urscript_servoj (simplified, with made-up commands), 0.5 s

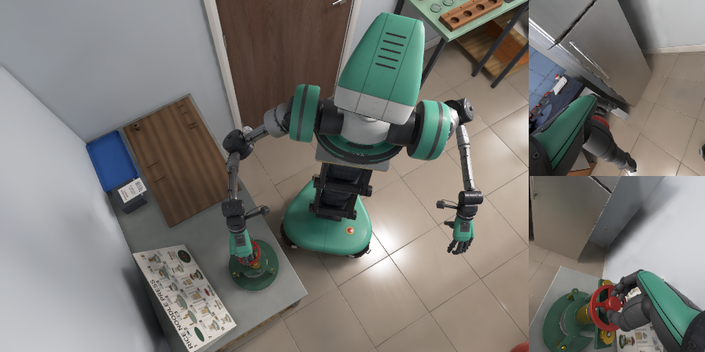R joints 12 49 2 112 57 -80 -3, 465 -328 305, 1 -1 -100, 93 36 0, 22, tips 16 29 124, 24 66 126, 6 66 125, -10 43 56, -22 42 51. L joints -57 25 36 126 44 -46 0, 226 441 121, -1 -1 -100, -98 -18 2, 96, tips 15 12 123, 21 -101 126, 4 -106 126, -13 -107 122, -28 -104 102. Torso joints 439. Base. Camera 689 -150 1609, -37 -12 -92, -20 98 -5
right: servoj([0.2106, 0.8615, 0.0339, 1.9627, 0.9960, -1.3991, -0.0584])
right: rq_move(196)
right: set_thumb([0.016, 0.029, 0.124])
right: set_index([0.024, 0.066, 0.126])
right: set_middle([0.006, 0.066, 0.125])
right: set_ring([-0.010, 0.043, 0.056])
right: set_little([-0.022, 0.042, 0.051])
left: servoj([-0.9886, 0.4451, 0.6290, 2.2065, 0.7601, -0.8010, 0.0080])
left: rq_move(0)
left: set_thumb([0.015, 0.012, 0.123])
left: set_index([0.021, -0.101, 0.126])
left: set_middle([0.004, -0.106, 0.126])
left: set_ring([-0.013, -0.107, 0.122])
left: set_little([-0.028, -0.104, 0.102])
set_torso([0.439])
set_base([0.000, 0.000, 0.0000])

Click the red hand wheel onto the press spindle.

right: servoj([0.2109, 0.8613, 0.0322, 1.9605, 0.9939, -1.3966, -0.0598])
right: rq_move(169)
right: set_thumb([0.016, 0.021, 0.125])
right: set_index([0.024, 0.073, 0.126])
right: set_middle([0.006, 0.073, 0.126])
right: set_ring([-0.010, 0.042, 0.057])
right: set_little([-0.022, 0.042, 0.052])
left: servoj([-0.9881, 0.4452, 0.6283, 2.2054, 0.7601, -0.8003, 0.0076])
left: set_index([0.021, -0.105, 0.125])
